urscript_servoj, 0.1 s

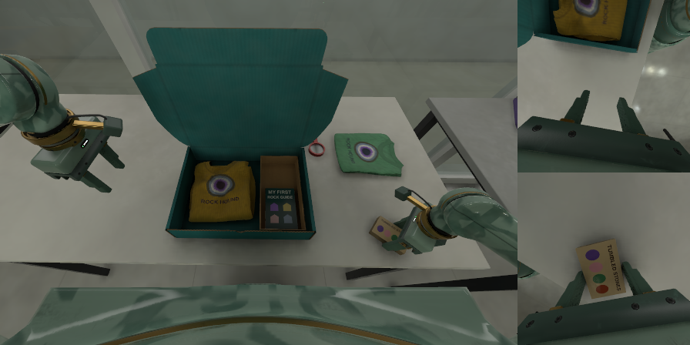R joints -23 62 1 127 80 -92 11, 280 -370 16, 7 7 -99, 75 -67 0, 66. L joints 70 74 -63 130 126 -118 -1, 358 319 203, 0 0 -100, -100 10 0, 50. Torso joints 343. Base. Head 0 57. Camera 134 0 565, 54 0 -84, 0 -100 0
servoj([-0.4017, 1.0743, 0.0179, 2.2211, 1.3951, -1.5989, 0.1880]) # right
rq_move(102) # right
servoj([1.2226, 1.2895, -1.0937, 2.2691, 2.1907, -2.0634, -0.0247]) # left
rq_move(138) # left
set_torso([0.343])
set_base([0.000, 0.000, 0.0000])
set_head([-0.0005, 1.0002])

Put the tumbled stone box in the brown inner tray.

servoj([-0.3992, 1.0738, 0.0156, 2.2192, 1.3950, -1.5988, 0.1873]) # right
rq_move(109) # right
set_base([0.000, 0.000, -0.0002])
set_head([-0.0005, 0.9982])
